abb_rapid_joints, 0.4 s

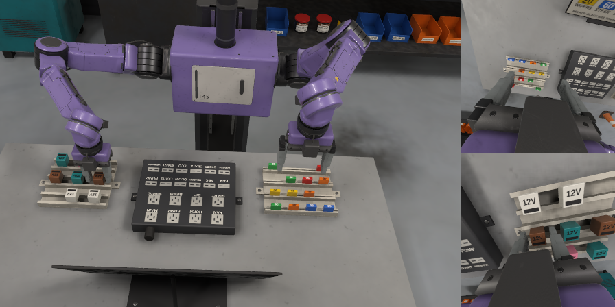R joints 138 72 48 114 -42 -108 70, 445 -343 43, 0 0 -100, 2 -100 0, 46. L joints 148 19 39 66 6 -118 64, 548 203 257, 0 0 -100, 0 -100 0, 94. Torso joints 628. Base. Camera 1230 15 1030, -68 2 -74, -3 100 5
T_ROB_R: MoveAbsJ [137.6,72.5,48.4,113.5,-41.7,-108.4,69.6], vmax, fine, tool0;
T_ROB_R: g_MoveTo 45.9;
T_ROB_L: MoveAbsJ [147.6,19.1,38.8,65.9,6.2,-118.1,64.0], vmax, fine, tool0;
T_ROB_L: g_MoveTo 94.0;
Set_torso [627.7];
Set_base [0.0,0.0,0.0];

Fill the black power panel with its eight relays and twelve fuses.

T_ROB_R: MoveAbsJ [137.5,72.5,48.4,113.6,-41.8,-108.2,69.5], vmax, fine, tool0;
T_ROB_R: g_MoveTo 5.9;
Set_base [0.3,0.0,0.0];
